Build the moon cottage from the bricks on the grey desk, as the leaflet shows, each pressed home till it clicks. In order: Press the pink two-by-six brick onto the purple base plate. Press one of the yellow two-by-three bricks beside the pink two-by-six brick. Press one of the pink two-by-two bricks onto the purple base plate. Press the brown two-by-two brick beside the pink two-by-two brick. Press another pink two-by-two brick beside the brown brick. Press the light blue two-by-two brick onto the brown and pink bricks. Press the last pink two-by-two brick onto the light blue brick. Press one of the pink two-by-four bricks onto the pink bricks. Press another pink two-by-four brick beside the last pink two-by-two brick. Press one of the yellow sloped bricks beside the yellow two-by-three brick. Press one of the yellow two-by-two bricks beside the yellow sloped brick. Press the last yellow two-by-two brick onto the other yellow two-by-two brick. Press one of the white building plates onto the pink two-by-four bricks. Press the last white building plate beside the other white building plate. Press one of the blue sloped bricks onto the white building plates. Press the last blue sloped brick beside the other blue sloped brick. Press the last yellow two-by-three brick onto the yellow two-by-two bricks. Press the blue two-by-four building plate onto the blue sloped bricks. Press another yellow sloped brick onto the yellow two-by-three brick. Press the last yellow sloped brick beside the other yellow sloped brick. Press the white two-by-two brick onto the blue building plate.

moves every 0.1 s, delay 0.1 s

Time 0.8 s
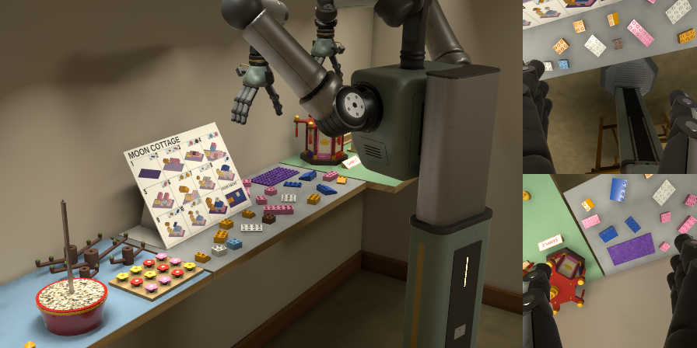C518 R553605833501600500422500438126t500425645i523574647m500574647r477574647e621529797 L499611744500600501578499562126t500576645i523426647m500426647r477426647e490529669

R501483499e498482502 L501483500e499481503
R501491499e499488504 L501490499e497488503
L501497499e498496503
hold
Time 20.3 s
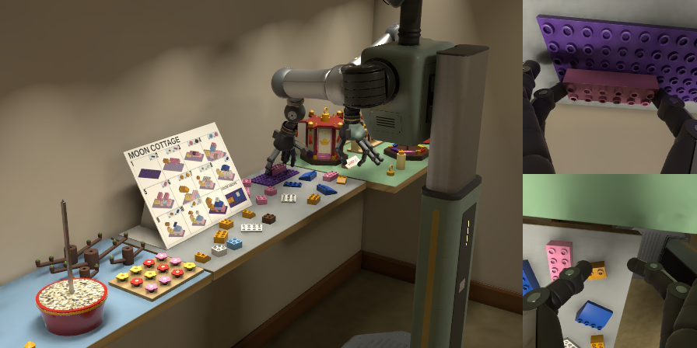C518 R583683846505600498592495461038t500471645i523602630m500527646r477602630e626575891 L514692861474594521444502418089t500554645i523422645m500448647r477422645e521598779

L500498498
L500495498m500499500
L500492498t500500501
L501489498t500501501i500498499m500499500r500498499
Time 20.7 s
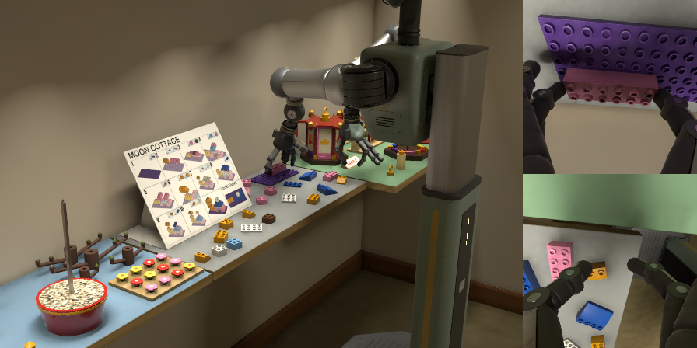C518 R583683846505600498592495461038t500471645i523602630m500527646r477602630e626575891 L513691861474594520443502418094t500557644i523422645m500446647r477422645e520597779

L501489499t500503500m500497500
L500491498t500503500i500494497m500496500r500494497
L497495495498500497500t500503500i500486492m500496500r500486492
L494498491496500494500i500483490r500483490
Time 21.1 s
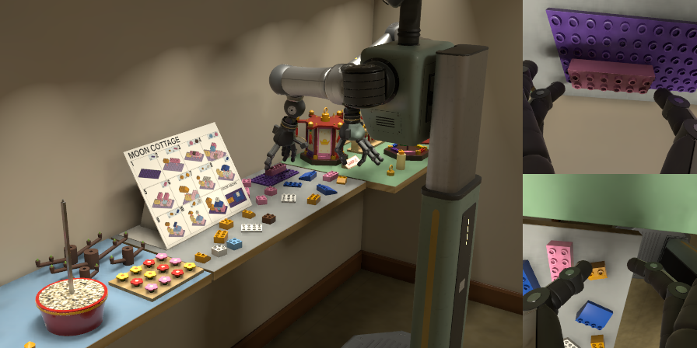C518 R583683846505600498592495461038t500471645i523602630m500527646r477602630e626575891 L513687861474595520443502418099t500559645i523419643m500443647r477419643e519595778

L489499486494500492500i500487492r500487492
L486499481492500490500i500491494r500491494
L484499479491500489500i500493495r500493495
L485499479491500489500i500494495r500494495e507496505
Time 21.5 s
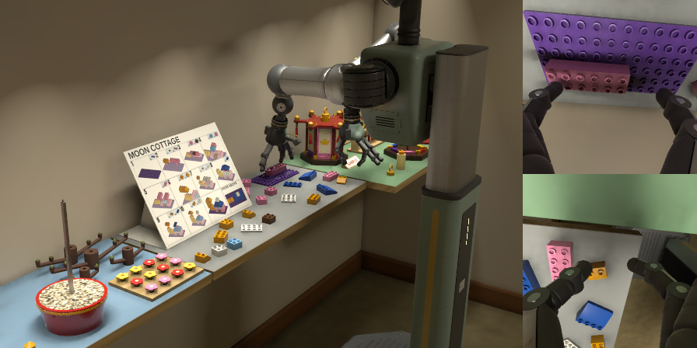C518 R583683846505600498592495461038t500471645i523602630m500527646r477602630e626575891 L507687853490599509444501417103t500561645i523402633m500441647r477402633e518595777

L490500485493500491500i500495496r500495496e514497511
L493499491495500493500e518500513
L498503495497500496500e518506511
L500507497
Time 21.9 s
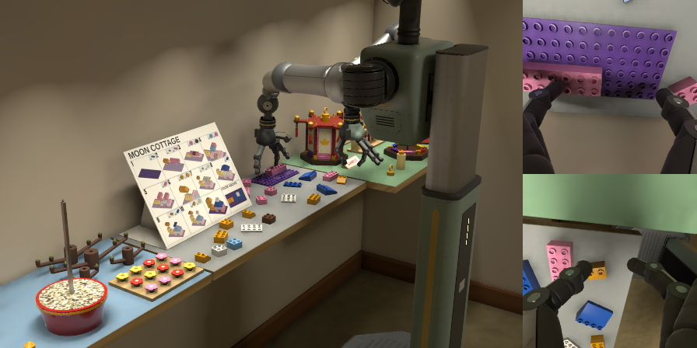C518 R583683846505600498592495461038t500471645i523602630m500527646r477602630e626574891 L504687849501600501444501417102t500561645i523397629m500441647r477397629e521593780

L501511497
L501512497
L500516497
L501519497
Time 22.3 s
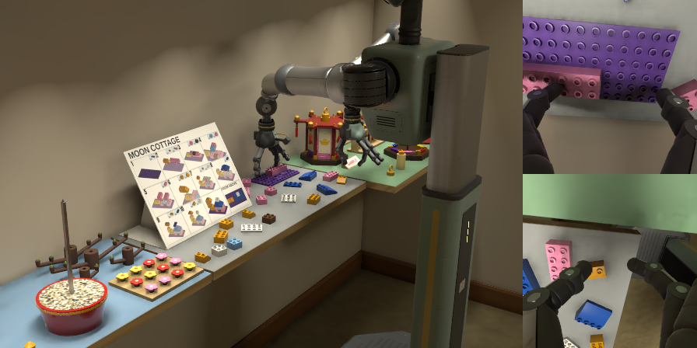C518 R583683846505600498592495461038t500471645i523602630m500527646r477602630e626574891 L505690849502600503443503418103t500560645i523397629m500441646r477397629e523596781

L501517497
L501515496
L501507495e511500507
L501499494m500499503e508494506
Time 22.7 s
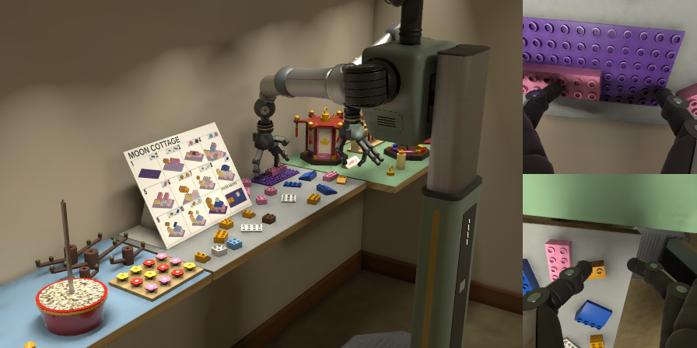C518 R583683846505600498592495461038t500471645i523602630m500527646r477602630e626575891 L504691850504600505443507418102t500560645i523397629m500441645r477397629e522597780

L502494495e509494507
L503491496
L503492496
hold
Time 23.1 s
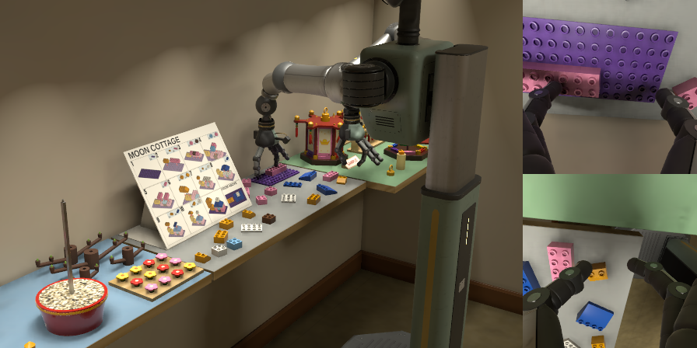C518 R583684847505600498592495460038t500471645i523602630m500527646r477602630e626575891 L505688850501600501443502418103t500560645i523397629m500440648r477397629e522593780

Lm500501499
L500499497
hold
L500498498
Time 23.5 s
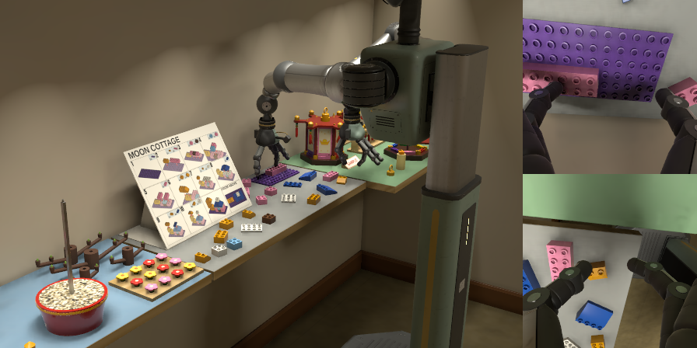C518 R583683846505600498592495461038t500471645i523602630m500527646r477602630e626575891 L505688849501600500444501417102t500560645i523397629m500441647r477397629e522593781

L500496497
L498497494
L495498491500500501500
L495499490500501501500
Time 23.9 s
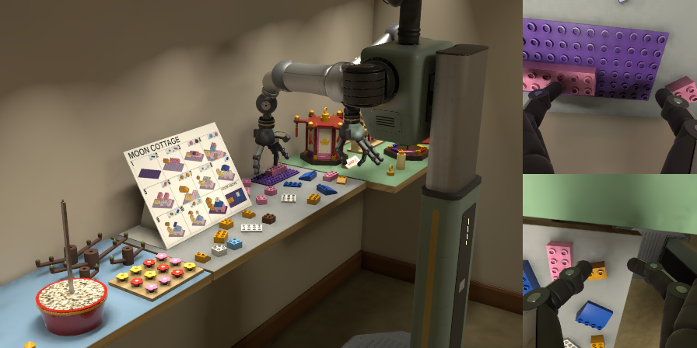C518 R583683846505600498592495461038t500471645i523602630m500527646r477602630e626575891 L504687848500600500444501417102t500560645i523397629m500441647r477397629e521592780

L496499491
L498503494
L499507497
L501510498
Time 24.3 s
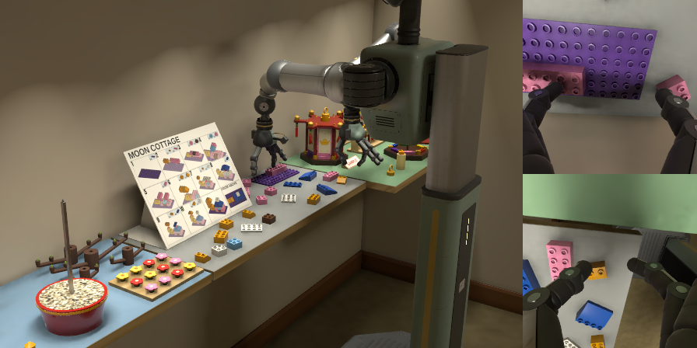C518 R583683846505600498592495461038t500471645i523602630m500527646r477602630e626575891 L502688846500600500443500418102t500560645i523397629m500441647r477397629e517592777

L501511498
L501514497
L501517497
L501517497
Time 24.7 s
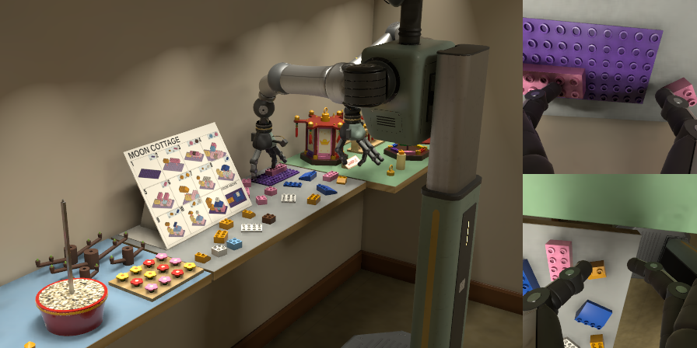C518 R583683846505600498592495461038t500471645i523602630m500527646r477602630e626575891 L502690846501600503443503418103t500560645i523397629m500440645r477397629e518594777

L501514497m500501503
L501506496
L502497496m500501504
L502493496
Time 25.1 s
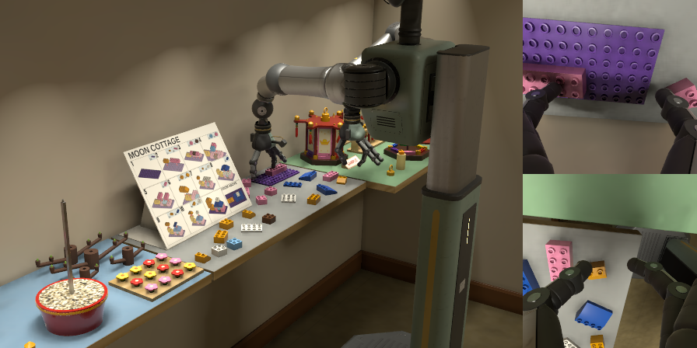C518 R583684846505600498592495461038t500471645i523602630m500527646r477602630e626575891 L502690846502600504442505418103t500560645i523397629m500440646r477397629e516594776

L502490496
L502492496
Lm500501500
Lm500500499
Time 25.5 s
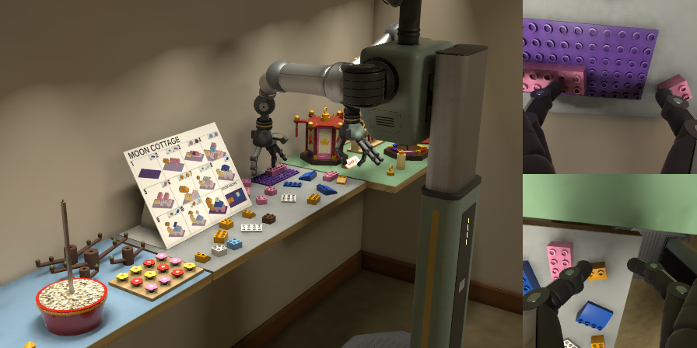C518 R583683847505600498592495460038t500471645i523602630m500527646r477602630e626575891 L502688846500600501443501418102t500560645i523397629m500441648r477397629e517592777

hold
hold
Lm500499499
hold
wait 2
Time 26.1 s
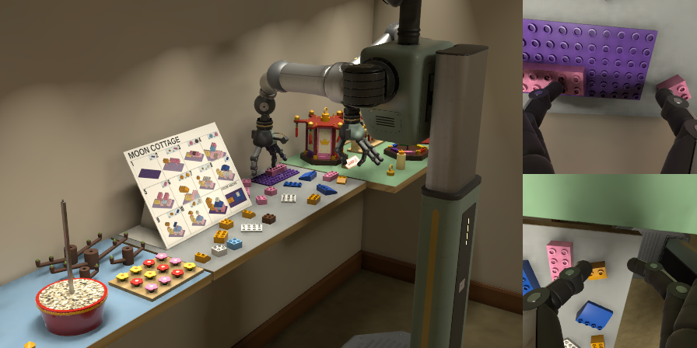C518 R583683846505600498592495461038t500471645i523602630m500527646r477602630e626575891 L502687846500600500443500418102t500560645i523397629m500441647r477397629e517592777

L501494497
R500499498 L501489495500499500500
R499497496 L500487486501496500500
R496495492 L500487473501492499500e469489472
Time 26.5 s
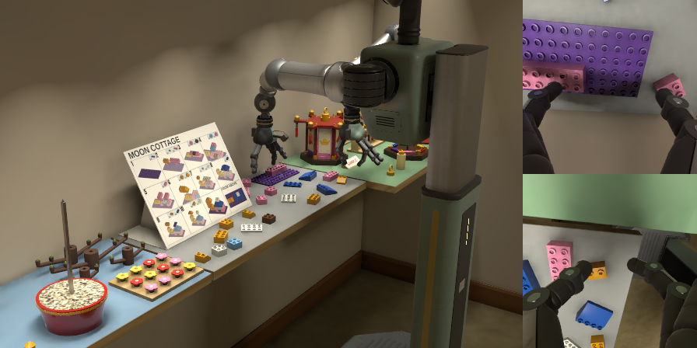C518 R583683846505600498592495461038t500471645i523602630m500527646r477602630e626575891 L502685845500600500444500417102t500560645i523397629m500441647r477397629e516590776

R489496483 L500490458502488498500e459486457
R483499474 L501494448504486498500e454490446
R476500464 L501497441504484497500
R471500457 L502497440504484497500
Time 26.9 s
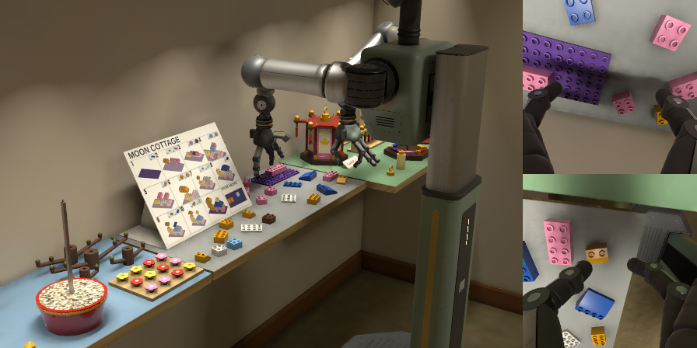C518 R577682838505600498592495461038t500471645i523602630m500527646r477602630e616574889 L502681827500600505460505408103t500560645i523397629m500441647r477397629e498585757

R468502453e439502475 L502499438503484498500
R467501451e440502468 L502498440503484498500
R466501449e443505464 L503498438504484498500
R467501451e450508461 L503498440504484499500
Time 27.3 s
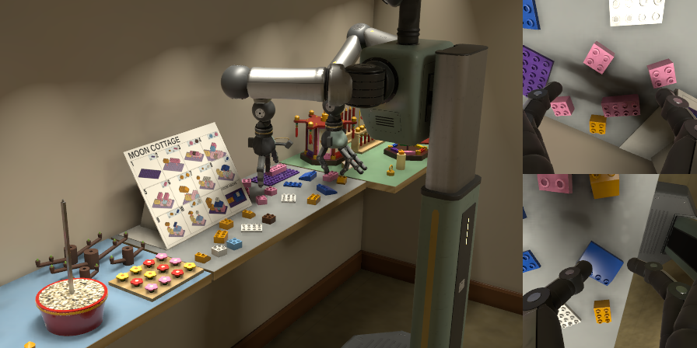C518 R563683817505600498592494461038t500471645i523602630m500527646r477602630e590574878 L502680800501599512485512402103t500560645i523397629m500441647r477397629e486587728

R467501452e456508461 L502498441503483499500
R470502455e463507462 L502499446503484499500
R475504463 L502501454504484500500
R481505473 L502503466504485501500
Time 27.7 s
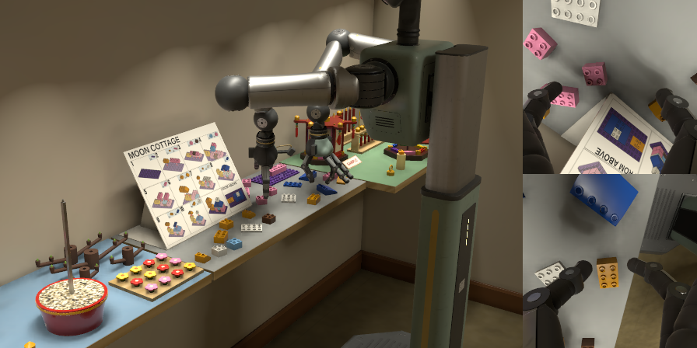C518 R549684796505600498592494461038t500471645i523602630m500527646r477602630e570577860 L503680776498598518510518402103t500560645i523397629m500441647r477397629e484589699

R488506483 L503505478502487500500
R494506491 L502505489502490500500
R499504498 L501503497501494501500
R501501500
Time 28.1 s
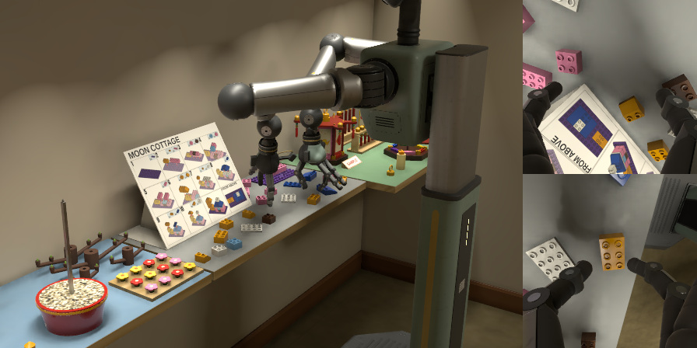C518 R544687789505600498592494460038t500471645i523602630m500527646r477602630e564580852 L503682767494597522527523406103t500560645i523397629m500441647r477397629e486591686

L501499500500500500500
hold
hold
hold
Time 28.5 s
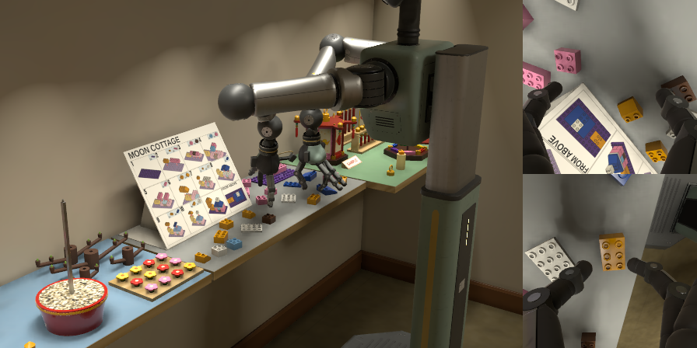C518 R544687789505600498592494461038t500471645i523602630m500527646r477602630e564581852 L503682767493597522527523407103t500560645i523397629m500441647r477397629e486591685

hold
L502499502
R502500501 L502499503
hold
R501499501
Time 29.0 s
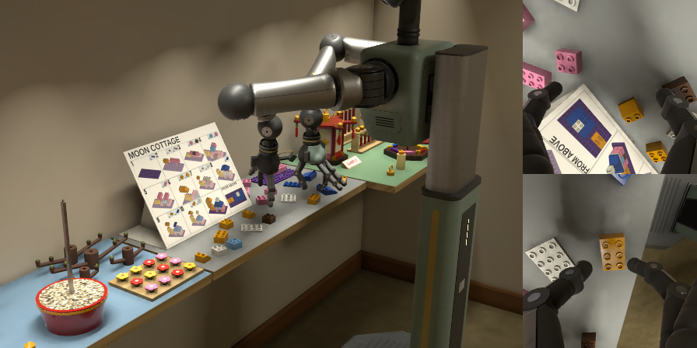C518 R544687789505600498592495461038t500471645i523602630m500527646r477602630e564581852 L503682767493597522528523407103t500560645i523397629m500441647r477397629e486592686

R501499501
hold
hold
R502502499
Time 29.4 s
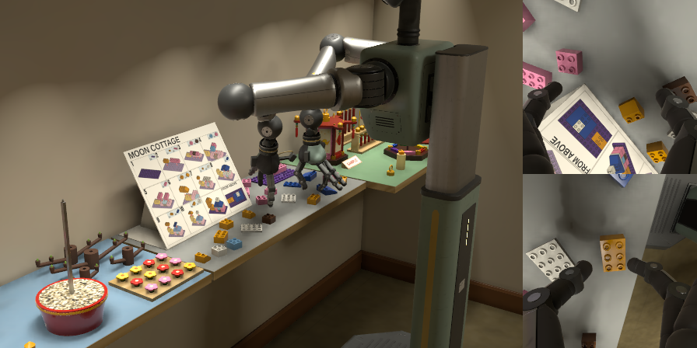C518 R544687790505600498592494461038t500471645i523602630m500527646r477602630e564581852 L503682768493597522527523407103t500560645i523397629m500441647r477397629e486592686

R503505497
R503506497
R503506497
R503509498
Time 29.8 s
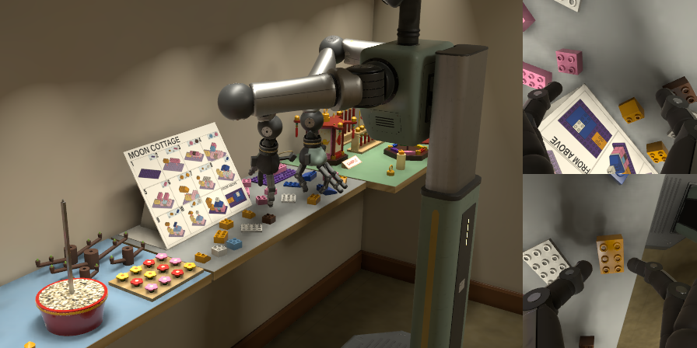C518 R544689788505600498592494461038t500471645i523602630m500527646r477602630e563582851 L503682768494597522527523407103t500560645i523397629m500441647r477397629e486592686

R502512499
R501511500 L501499501
R501508501
R502504501
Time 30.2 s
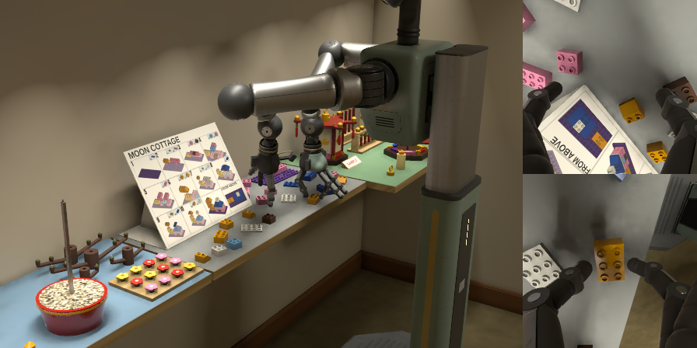C518 R545694788505600498592494461038t500471645i523602630m500527646r477602630e563586850 L503682768493597522527523407103t500560645i523397629m500441647r477397629e486592686

R502501500500500501500
hold
hold
Ri500501499m500499500r500501499 Lt500499500m500501500
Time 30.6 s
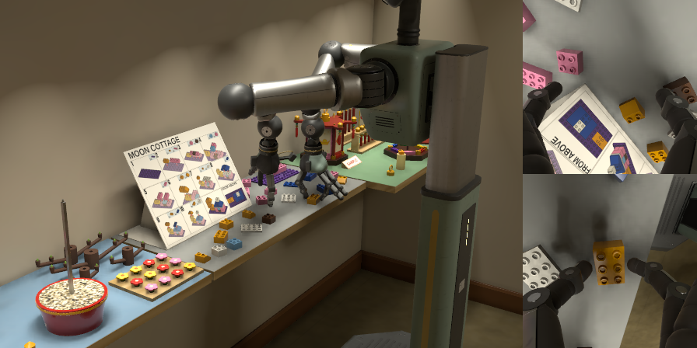C518 R545695788504600498592495461038t500471645i523602630m500527646r477602630e563586851 L503682768493597522527523407103t500560645i523397629m500441647r477397629e486592686

Rt500504500m500496500 Lt500496500m500505500
Rt500507500m500492500 Lt500492500m500508500
Rt500510500m500495500 Lt500489500m500511500
Rt500504500m500495500 Lm500511500
Rm500494498 Lt500493500m500512500
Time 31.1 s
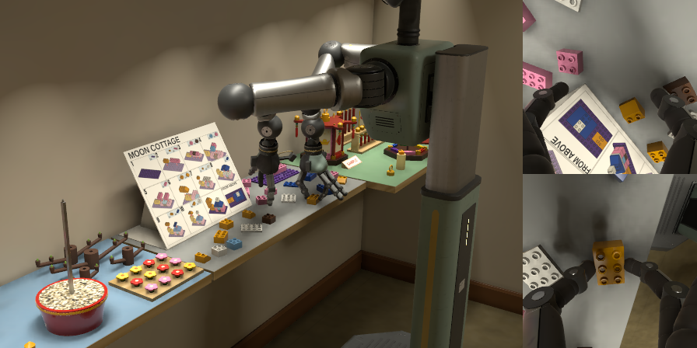C518 R545695788504600498592495461029t500477645i523601631m500523647r477601631e563586851 L503682768493597522527523407086t500553645i523397629m500449646r477397629e486592686

Rt500514494i500499501m500473489r500499501 Lt500495500m500512500
R501500500t500527487i500496503m500458476r500496503 Lt500495500m500512500
Rt500532483i500493505m500454470r500493506 Lt500493500m500512500
Ri500493506m500455471r500493506 Lt500492500m500512500
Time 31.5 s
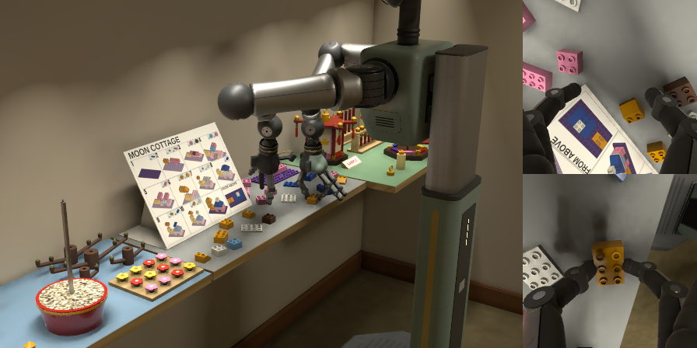C518 R545695788504600498592495461025t500477644i523598633m500520646r477598633e563586851 L503682768493597522527523407067t500547645i523397629m500463646r477397629e486592686

Rt500532484i500494505m500454471r500494505 Lt500491500m500512500
Ri500493504m500453470r500494504 Lt500491500m500505500
Ri500493504r500496503 Lt500490500m500505500
Lt500489500
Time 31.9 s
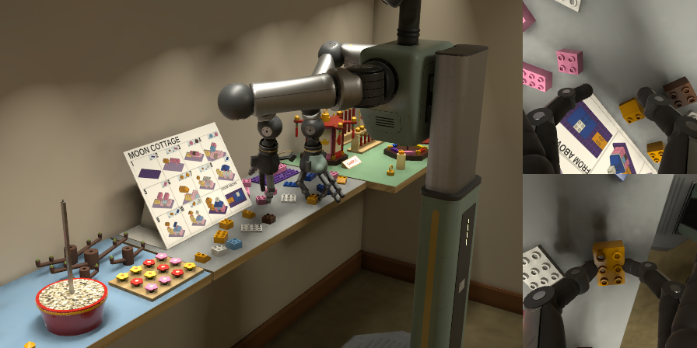C518 R545695788504600498592495461025t500478644i523590639m500520646r477591639e563586850 L503682768493597522527523407047t500538645i523397629m500474647r477397629e486592686

Ri500493504r500497502 Lm500501500
Ri500493504r500499501 Lt500493498i500501501m500512497r500501501
Lt500498499i500501500m500501500r500501500
Lt500497500
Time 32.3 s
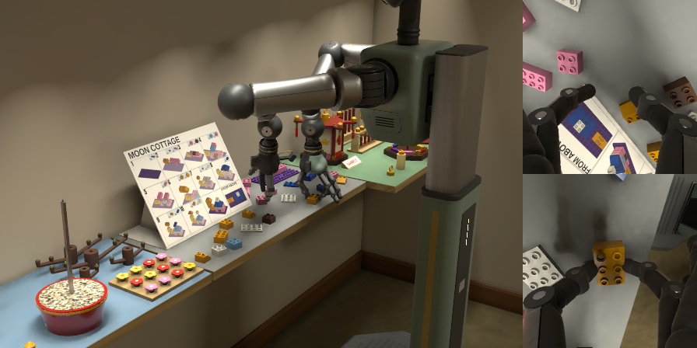C518 R545695788504600498592495461025t500478644i523583643m500520646r477589640e563586850 L503682768493597522527523407032t500529645i523397629m500480646r477397629e486592686

Ri500497501 Lt500497500i500500499m500495501
Lr500498498
Lt500498500i500498498r500498498
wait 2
R502495500 Li500495496r500498498
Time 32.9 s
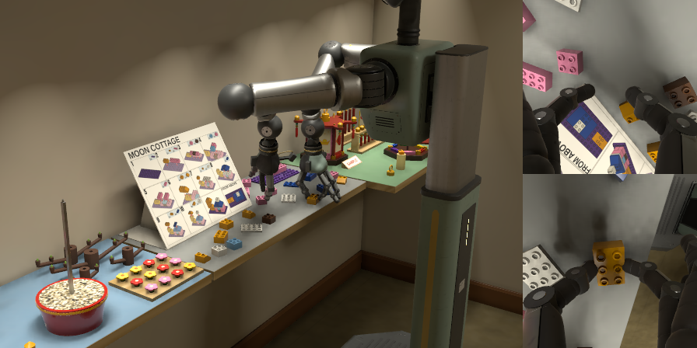C518 R545695788504600498592495461025t500478644i523579645m500520646r477588641e563586850 L503682768493597522527523407033t500526645i523402633m500476646r477402633e486592686

R501489500
R496484507
R489482517500501500500
R479484530500503500500e510483513 Li500498498
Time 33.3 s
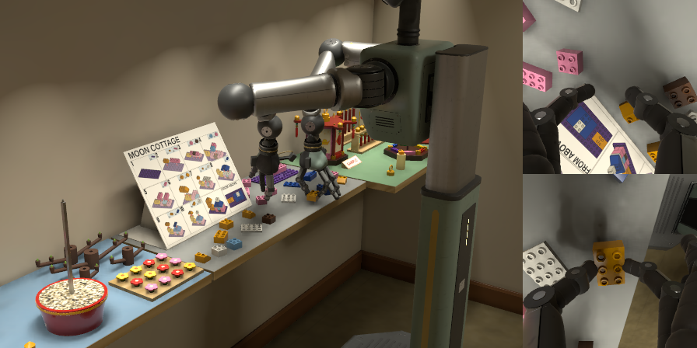C518 R544691789504600498592495461025t500478644i523579645m500520646r477588641e564584852 L503682768493597522527523407032t500526645i523399631m500476646r477404635e486592686

R471489541500504500500
R467494547500505500500
R465495550500505500500 Li500498498
R464495551500504500500
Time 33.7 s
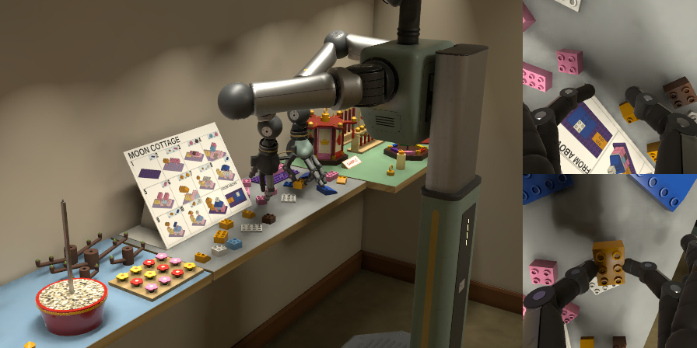C518 R532686805505600498589495455025t500478644i523579645m500520646r477588641e569578858 L503682768493597522527523407032t500526645i523399631m500476646r477404635e486591686

R465496549500504500500 Li500497497
R465497548500505500500
R468499545500505501500
R474505538501504501500e493504492
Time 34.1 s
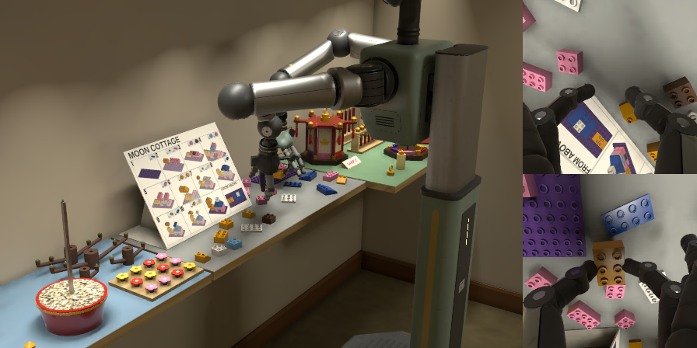C518 R515685827505600497586494449025t500478644i523579645m500520646r477588641e570578860 L503682768493597522527523407032t500526645i523399631m500476646r477404635e486591686

R480510529501504501500
R488511517501504501500
R496510507500503500500
R500506502
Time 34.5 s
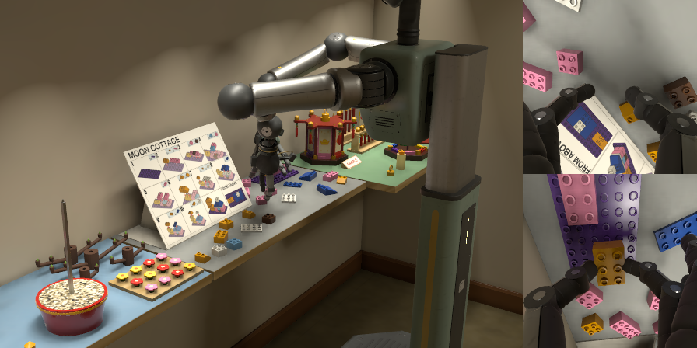C518 R506689840505600497583495444025t500478644i523579645m500520646r477588641e567581857 L503682768494597522527523407032t500526645i523399631m500476646r477404635e486591686

hold
R501500500501500501500
hold
hold
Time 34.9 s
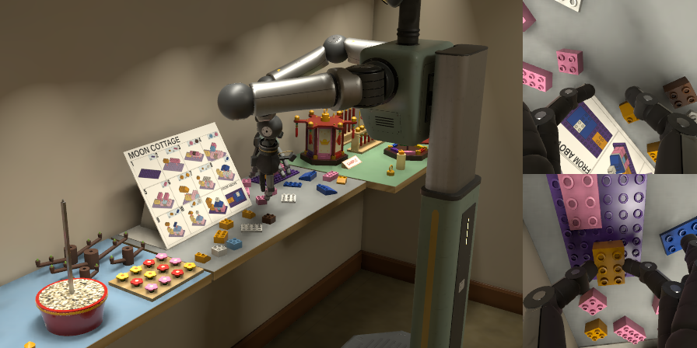C518 R505691841505600497582495443025t500478644i523579645m500520646r477588641e567582857 L503682768493597522527523407032t500526645i523399631m500476646r477404635e486591686

hold
hold
R502498500
R502498499
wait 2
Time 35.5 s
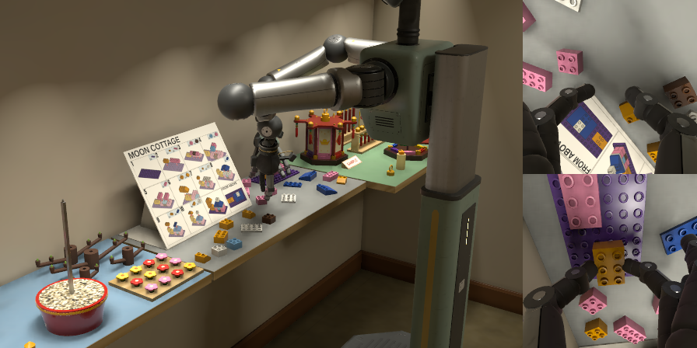C518 R505691840504600497582495443025t500478644i523579645m500520646r477588641e567582857 L503682768493597522527523407032t500526645i523399631m500476646r477404635e486592686

hold
R500500502499501500500
R498502504499502500500
R499504503
R501505501
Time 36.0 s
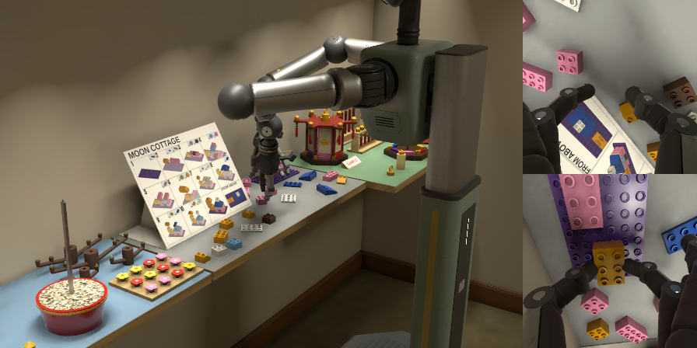C518 R505691841504600496581494442025t500478644i523579645m500520646r477588641e567583856 L503682768493597522527523407032t500526645i523399631m500476646r477404635e486592686

R501504500
R501504500
R502506500
R502507500
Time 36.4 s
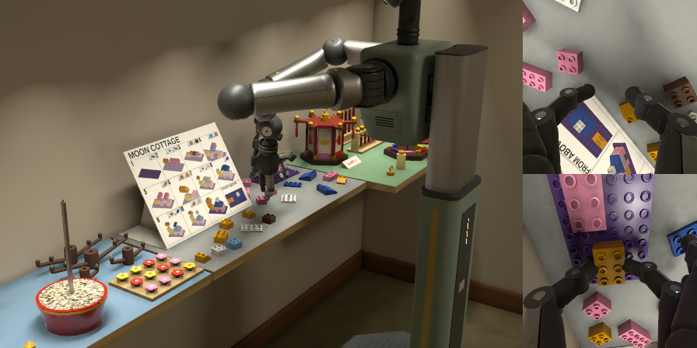C518 R504693841504600496581494442025t500478644i523579645m500520646r477588641e566584856 L503682768493597522527523407032t500526645i523399631m500476646r477404635e486591686

R502510500
R502512500
R502510500
hold
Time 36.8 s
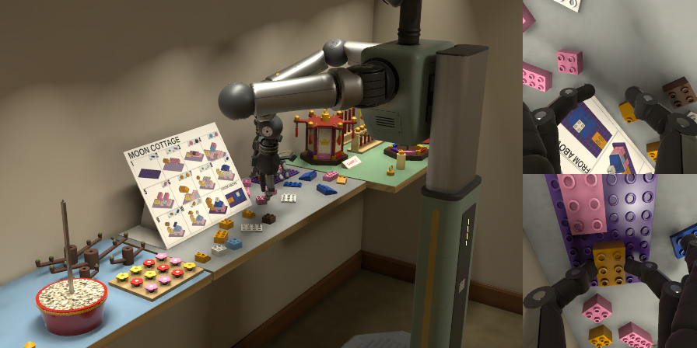C518 R504695841504600497581495442024t500479643i523579645m500521646r477588641e566585855 L503682768493597522527523407032t500526645i523399631m500476646r477404635e486591686

R503506500
R503503500
R503503500
hold
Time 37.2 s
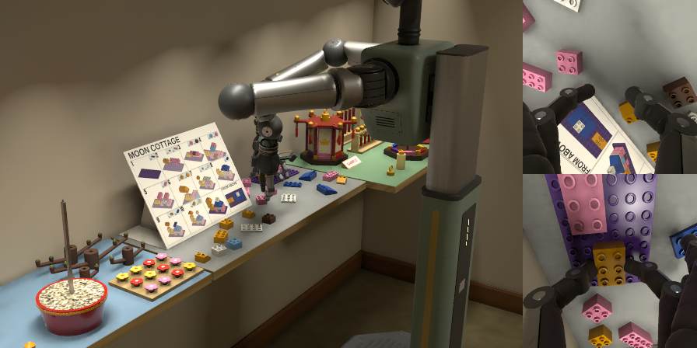C518 R504694841504600496581495442024t500479643i523579645m500521646r477588641e566585856 L503682768494597522527523407032t500526645i523399631m500476646r477404635e486592686

hold
R502501500t500516494i500499500m500473489 L501497503
R502500500t500501500i500499500m500499500r500501500 L500496508e498496511
R502500500t500499500i500501500m500500501 L498498520e495496522
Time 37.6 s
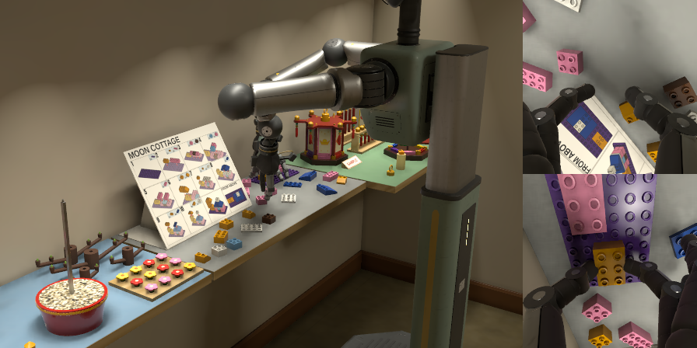C518 R504694841504600496581494442025t500479644i523578645m500521646r477588641e566585856 L503682768493597522527523407032t500526645i523399631m500476646r477404635e486591686

R502499500i500501500m500501500 L496502530
R502498500 L496505533
R502495500t500500499m500500499r500499501 L496507530
R502491499t500497499m500502499r500498502 L498508520
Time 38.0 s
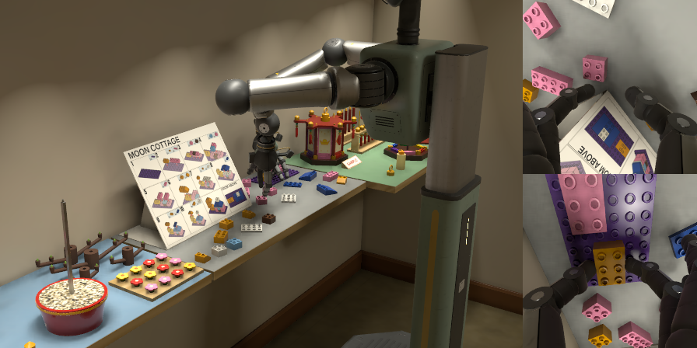C518 R504694841504600496581494442030t500476644i523579645m500524647r477588640e566585856 L501683779494597522527522406032t500526645i523399631m500476646r477404635e484591698

R504487499500501500500m500502499r500499501 L500507509
R512484500500506500500t500497500 L501504502
R523483500501512500500t500498501i500511494m500502501r500508494 L501501500
R538487502501519501500t500498502i500516491m500502501r500507495
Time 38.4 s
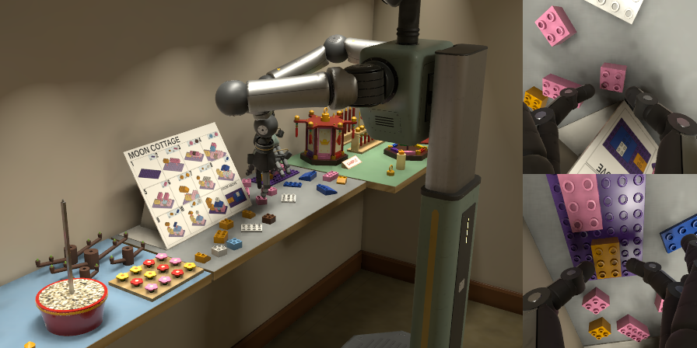C518 R506689841504600496579494439034t500474643i523579645m500525646r477587641e568581859 L500686785494597522528523407032t500526645i523399631m500476646r477404635e484593703

R549491502500523501500t500498501i500516490r500512491
R554493502500524500500i500513491e538497533
R557494502501525500500i500510492
R557494501501525500500
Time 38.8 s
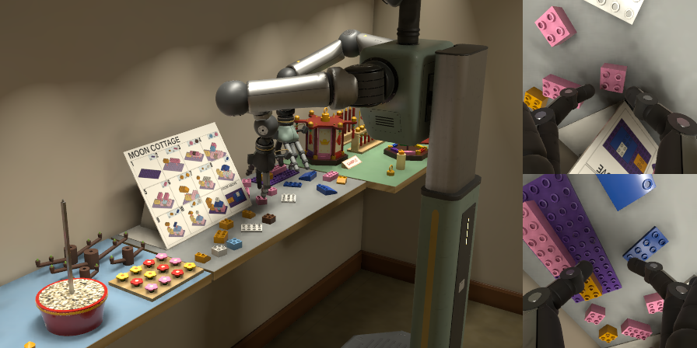C518 R525685842502600497555496417037t500472645i523595635m500527647r477597635e584579874 L500686785494597522528523407032t500526645i523399631m500476646r477404635e484593703

R558494501500526500500t500499500r500504497
R557495501500525500500
R557495501501525500500i500501499e542500517
R554495501501525499500e539499513
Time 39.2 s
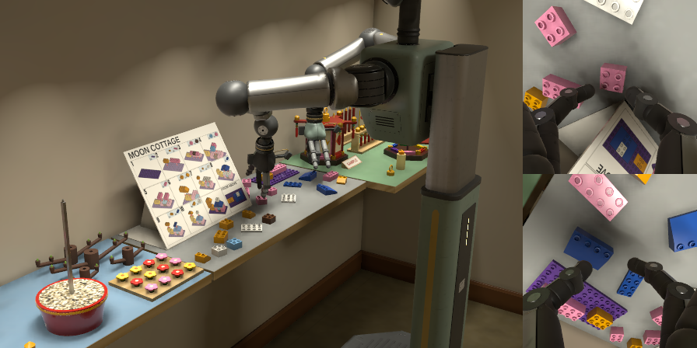C518 R550682844500600498519498402038t500471645i523602630m500527647r477601631e604580886 L500686785494597522528523407032t500526645i523399631m500476646r477404635e484593703

R550496500500525499500e539501511
R541499500500525499500
R532501501501525499500
R521504500501521499500
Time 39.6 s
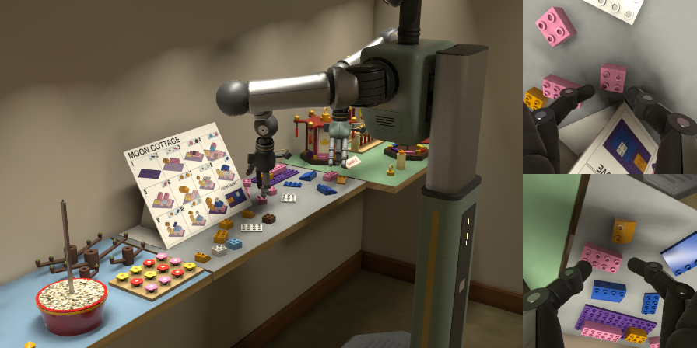C518 R573681844500600499476499403038t500471645i523602629m500527647r477602629e624580891 L500686785494597522528523407032t500526645i523399631m500476646r477404635e484593703

R511505499501515500500
R505503500501508500500
hold
hold
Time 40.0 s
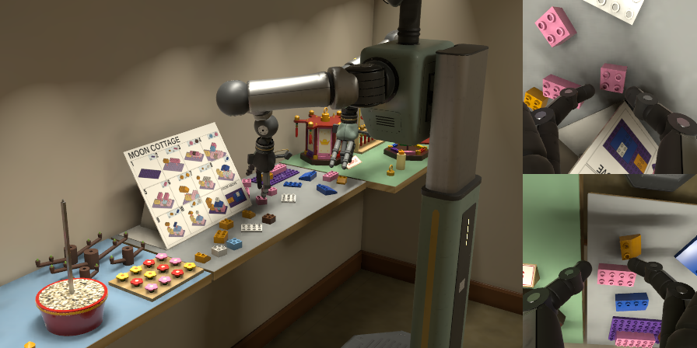C518 R578682845500600501458500409038t500471645i523602629m500527647r477602629e626582891 L500686785494597522528523407032t500526645i523399631m500476646r477404635e484593703

hold
hold
R500500499
R499500498 L500499498
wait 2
